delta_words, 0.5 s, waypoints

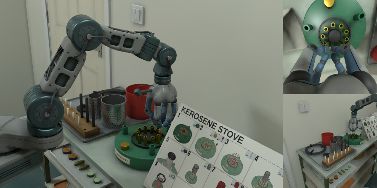R 82 619 1171, 0 100 0, 34 0 94, 16, tips 0 -18 158, 17 0 157, 0 17 158, -17 0 158. Camera 752, 1 40 92, 100 -2 0

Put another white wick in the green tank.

R left 84 up 44 away 39 tipaway 1 ccw 8 tipright 1 close 1t500500500i500500500m500500500r500500500
